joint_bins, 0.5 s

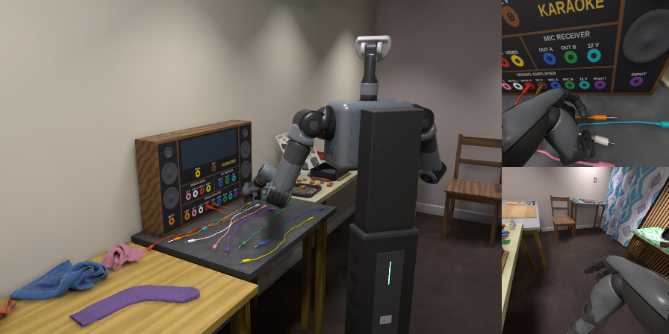R joints 9 34 -22 121 -3 -109 123, 529 -304 222, 44 12 -89, 3 -99 -12, 71, tips 17 -13 122, 29 105 124, 6 44 75, -13 40 67. L joints -2 24 -17 97 -12 -65 105, 562 327 47, 39 -25 -88, -37 -92 10, 10, tips 17 -28 107, 26 -65 109, 6 -44 76, -13 -40 67. Torso joints 772. Base. Camera -1308 739 702, 95 -21 -25, -21 -98 -1

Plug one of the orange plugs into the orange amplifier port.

128 128 128 128 128 128 128 188 128 128 128 128 128 128 128 128 128 128 128 128 142 136 129 99 149 153 108 26 128 128 128 128 128 128 128 128 128 128 128 128 128 128 128 128
